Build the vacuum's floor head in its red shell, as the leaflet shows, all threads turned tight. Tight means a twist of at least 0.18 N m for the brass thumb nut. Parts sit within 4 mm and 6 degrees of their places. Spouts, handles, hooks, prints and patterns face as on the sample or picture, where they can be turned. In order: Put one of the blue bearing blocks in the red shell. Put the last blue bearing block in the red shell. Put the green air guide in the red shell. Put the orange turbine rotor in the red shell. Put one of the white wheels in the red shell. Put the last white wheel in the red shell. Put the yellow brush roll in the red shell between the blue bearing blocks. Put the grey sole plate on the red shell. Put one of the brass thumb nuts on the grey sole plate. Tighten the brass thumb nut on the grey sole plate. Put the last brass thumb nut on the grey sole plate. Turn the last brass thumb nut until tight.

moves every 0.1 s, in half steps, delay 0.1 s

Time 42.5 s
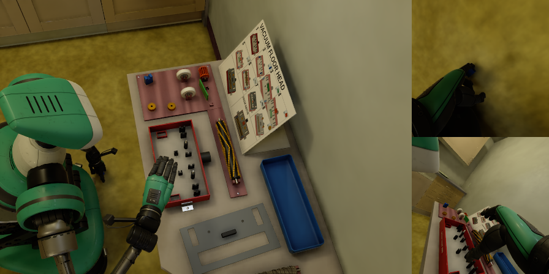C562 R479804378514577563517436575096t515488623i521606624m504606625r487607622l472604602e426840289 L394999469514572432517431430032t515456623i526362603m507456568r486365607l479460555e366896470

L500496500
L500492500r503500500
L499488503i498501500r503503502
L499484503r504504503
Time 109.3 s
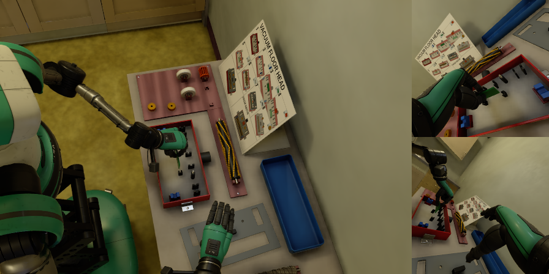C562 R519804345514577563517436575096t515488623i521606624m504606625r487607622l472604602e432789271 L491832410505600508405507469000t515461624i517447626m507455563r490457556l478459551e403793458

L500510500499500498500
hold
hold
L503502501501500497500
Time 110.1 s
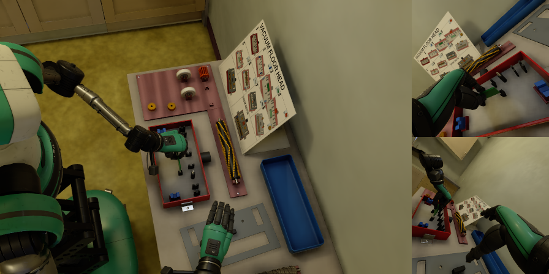C562 R519804345514577563517436575096t515488623i521606624m504606625r487607622l472604602e432789271 L492837411508599508405510470000t515461624i517447626m507455563r490457556l478459551e402793458

L500508500
L501506497
L501504496497498499500
L500504500493498498500
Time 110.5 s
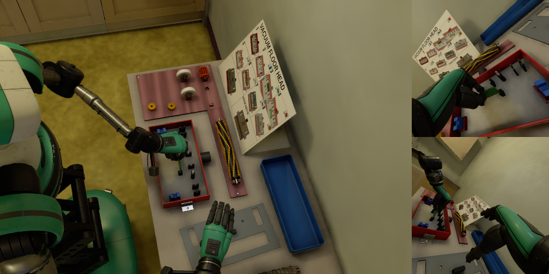C562 R519804345514577563517436575096t515488623i521606624m504606625r487607622l472604602e432789271 L492838411508599508405510470000t515461624i517447626m507455563r490457556l478459551e402794457

L499506504486500496500
L500508506
L499508504
hold
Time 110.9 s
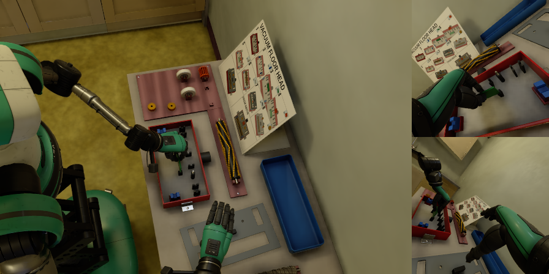C562 R519804345514577563517436575096t515488623i521606624m504606625r487607622l472604602e432789271 L492840411510599502406510469000t515461624i517447626m507455563r490457556l478459551e399794459

L500502500
hold
hold
L500504500
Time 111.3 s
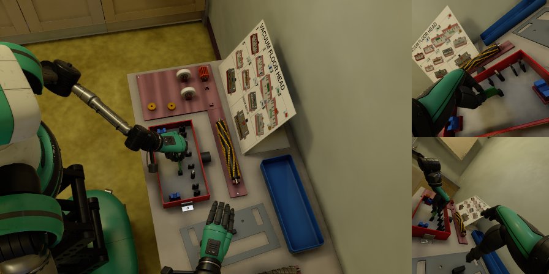C562 R519804345514577563517436575096t515488623i521606624m504606625r487607622l472604602e432789271 L492841411510599502406510468000t515461624i517447626m507455563r490457556l478459551e399794459

L500508500
L500510500
L500510500
L500510500
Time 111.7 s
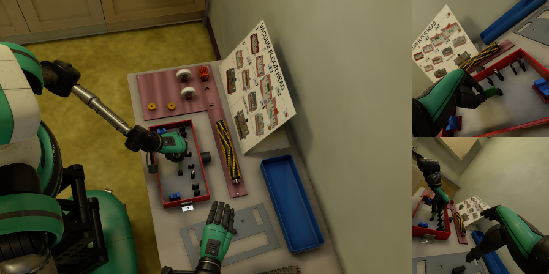C562 R519804345514577563517436575096t515488623i521606624m504606625r487607622l472604602e432789271 L492842411510599501406510468000t515461624i517447626m507455563r490457556l478459551e399794458

L502510499
hold
L500502500
hold
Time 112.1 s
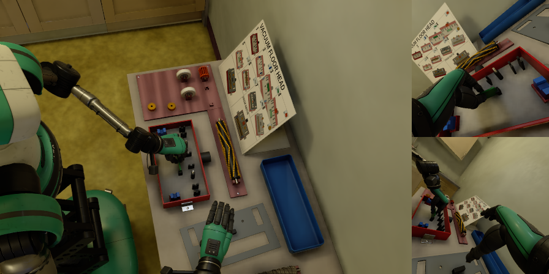C562 R519804345514577563517436575096t515488623i521606624m504606625r487607622l472604602e432789271 L492844411510599501406510468000t515461624i517447626m507455563r490457556l478459551e399795458

hold
Lt502495498i501505498
Lt500499500i500499500
Lt500501500
Lt500502500i500499500
Lt500502500i499498500
Lt500503500i499497500
Lt500507500i499492500m500502503r500501504l500501502
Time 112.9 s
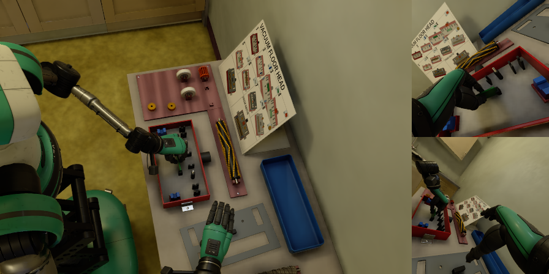C562 R519804345514577563517436575096t515488623i521606624m504606625r487607622l472604602e432789271 L492844411510599502406510468000t515464625i516445626m507455563r490457556l478459551e399795458

L500500500t500505500m500501503l501502505
Lt500503500m500501507r500502507l500501504
hold
Lm500500503r500500504l500500502
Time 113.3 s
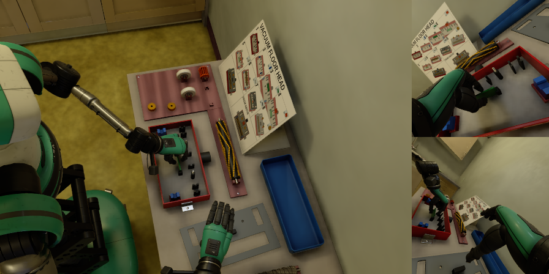C562 R519804345514577563517436575096t515488623i521606624m504606625r487607622l472604602e432789271 L492844411510599502406510468007t515469625i516438626m507456568r490459561l478460555e399795458

Lm499500502r500500502
Lm499500502r500500502
Ll500500502
Lm500500502r500500502
L500486500t500505500i499495500m500500502
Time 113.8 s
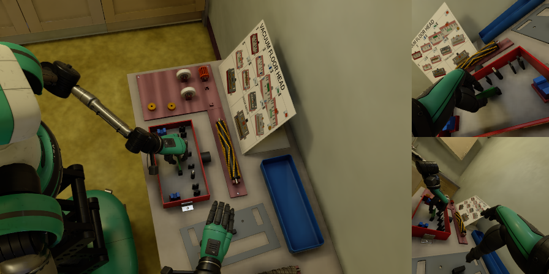C562 R519804345514577563517436575096t515488623i521606624m504606625r487607622l472604602e432789271 L492844411510599502406510468007t515469625i516437626m506456572r490459565l478460558e399795458

L500464500t500510500i499490500m500500502l501500501
L499434503499500496500t500513500i499488500m500500502e506486517
L497408505498500488500e501480527
L500406525499502479500l500501501
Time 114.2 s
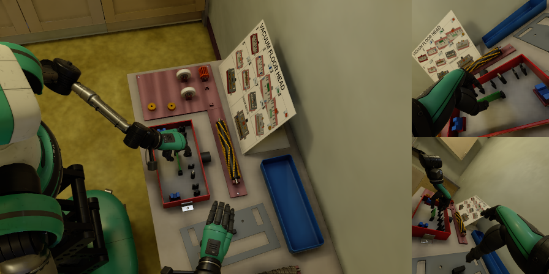C562 R519804345514577563517436575096t515488623i521606624m504606625r487607622l472604602e432789271 L492834411513599501406512468022t515479625i515427626m506456574r490459566l479460559e399793460

L508424556502502474500
L515448584503502472500
L518474599506502473500
L522490606509502476500e454456553
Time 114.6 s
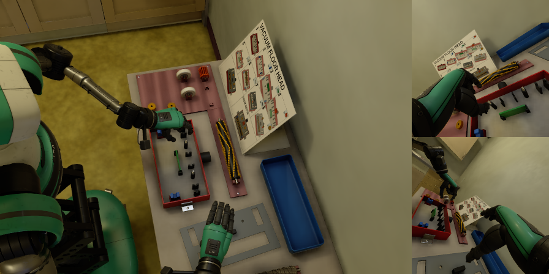C562 R519804345514577563517436575096t515488623i521606624m504606625r487607622l472604602e432789271 L495819425531595502409531470027t515482625i515425626m506457574r490459566l478461560e393787469

L522498606512502479500e464458543
L524498606511500484500e471462535
L524500606511500490500e480466528
L524500606511500496500e489466525
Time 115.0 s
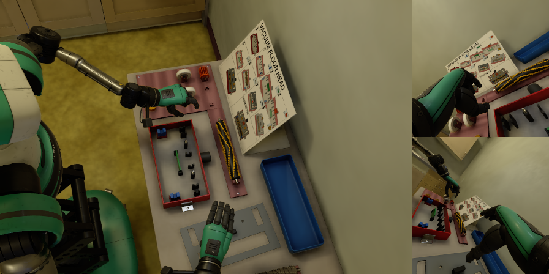C562 R519804345514577563517436575096t515488623i521606624m504606625r487607622l472604602e432789271 L500818448544589509414545475027t515482625i515425626m506457574r490459566l478461560e385778479

L524500606511500501500e499466521
L526498605508500506500e507464521
L528498604506500511500
L528498604504502518500
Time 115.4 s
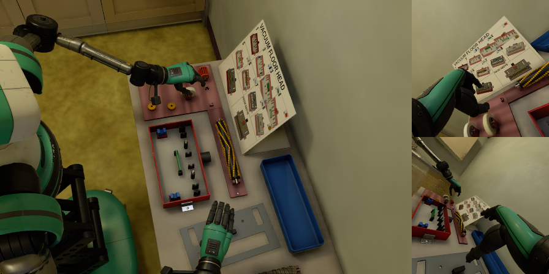C562 R519804345514577563517436575096t515488623i521606624m504606625r487607622l472604602e432789271 L506819471542590515413544478027t515482625i515425626m506457574r490459566l478461560e385771484

L528498604499502521500
L528504604495502525500
L530514604492502528500
L527526584488504529500
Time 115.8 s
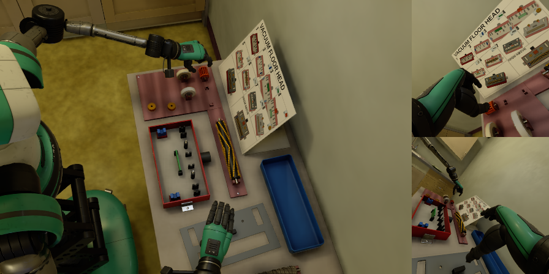C562 R519804345514577563517436575096t515488623i521606624m504606625r487607622l472604602e432789271 L512821498523596513406526478027t515482625i515425626m506457574r490459566l478461560e395762487

L519540553485504530500
L510544524484504528500
L504536507487504523500
L503522501490502516500
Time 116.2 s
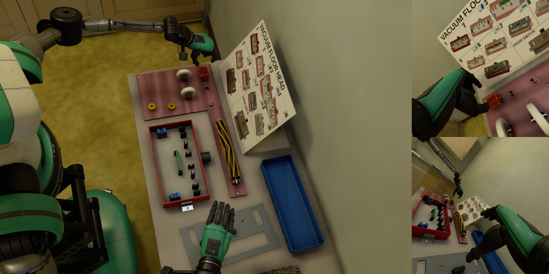C562 R519804345514577562517436575096t515488623i521606624m504606625r487607622l472604602e432789271 L514828505505600503402506479027t515482625i515425626m506457574r490459566l478461560e406761484

L500508500496500508500
hold
L498500501
hold
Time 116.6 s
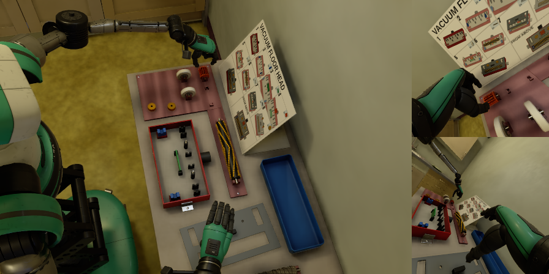C562 R519804345514577563517436575096t515488623i521606624m504606625r487607622l472604602e432789271 L514830505500600500402500479027t515482625i515425626m506457574r490459566l478461560e411762481

L498512501
L495534504500498500500
L494548506
L497546503
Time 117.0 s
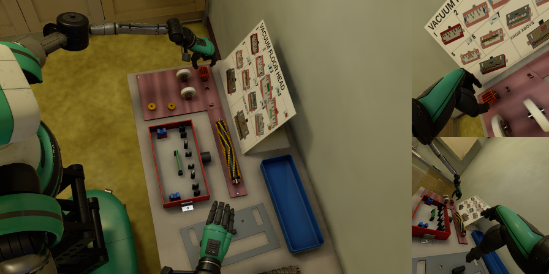C562 R519804345514577563517436575096t515488623i521606624m504606625r487607622l472604602e432789271 L513835506500600500402500478027t515482625i515425626m506457574r490459566l478461560e411763480

L500538500
L500530500
L500520500
L500512500
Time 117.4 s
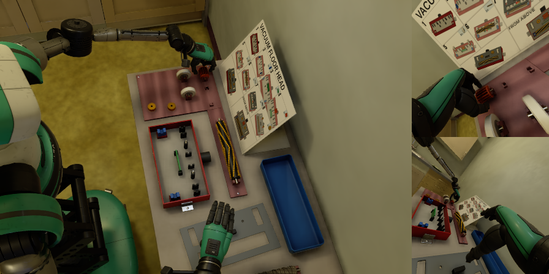C562 R519804345514577563517436575096t515488623i521606624m504606625r487607622l472604602e432789271 L513843506500600500402500478027t515482625i515425626m506457574r490459566l478461560e414767477

L500508500
hold
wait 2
Lt500493500i500507500
hold
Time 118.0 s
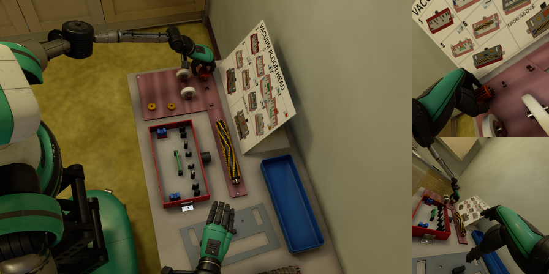C562 R519804345514577563517436575096t515488623i521606624m504606625r487607622l472604602e432789271 L513844506500600500402500478027t515482625i515425626m506457574r490459566l478461560e415767476

Lt500493500i500507500
Lt500494500i500502500
Lt500499499i500505499
Lt500495499i501509498m500500499r500500499l500500499
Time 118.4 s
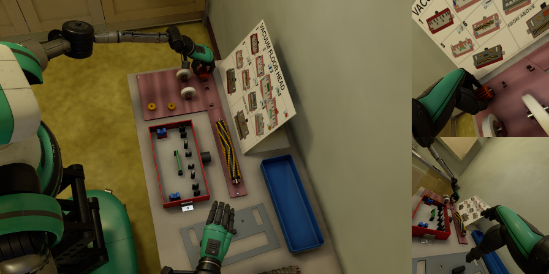C562 R519804345514577563517436575096t515488623i521606624m504606625r487607622l472604602e432789271 L513844506500600500402500478017t515476624i515430626m506457574r490459566l478461559e415767476

Lt501491498i502513497m500500497r500500497l501500497
Lt501490498i502513497
Lt501490498m500500497r500500497l501499497
Lm500500497r500500497l501499497
Lm500500497
Lm500500497r500500497l500500498
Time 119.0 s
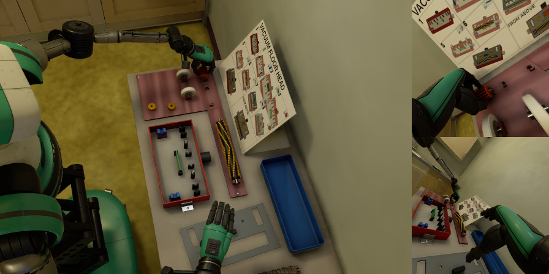C562 R519804345514577563517436575096t515488623i521606624m504606625r487607622l472604602e432789271 L513844506500600500402500478017t515475624i515430626m506456570r490459562l479460556e415767476

Lm500500497r500500497l500500498
hold
Lm500500497r500499497l500499498
L499496498
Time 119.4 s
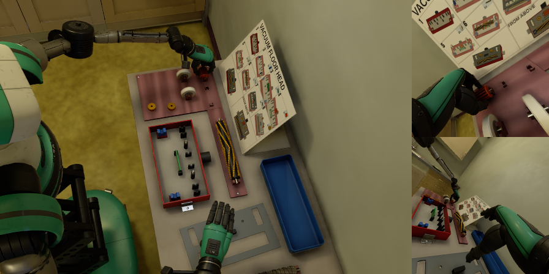C562 R519804345514577563517436575096t515488623i521606624m504606625r487607622l472604602e432789271 L513844506500600500402500478017t515475624i515430626m506456567r490460559l479460553e415767476

L499490498m500500497
L500482500m500499498r499499499l500499499
L498474501
L498460501
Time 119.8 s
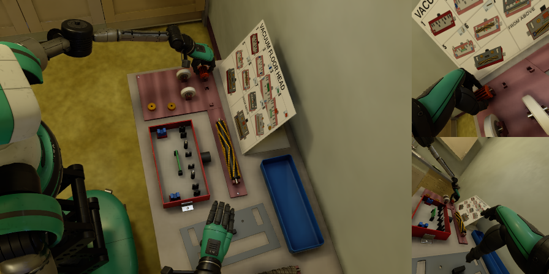C562 R519804345514577563517436575096t515488623i521606624m504606625r487607622l472604602e432789271 L513842506500600500402500478017t515475624i515431626m506456563r490458557l478459552e414767477

L500444500m500499499r500499499
L500426494e475466527
L496410480501500497500
L490416457
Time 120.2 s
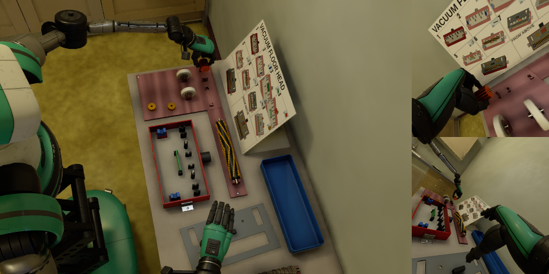C562 R519804345514577563517436575096t515488623i521606624m504606625r487607622l472604602e432789271 L513829505501600500402501478018t515476624i515431626m506455562r490457556l478459551e410762482

L486440427499500498500
L485466404499500498500
L487486395
L486496393
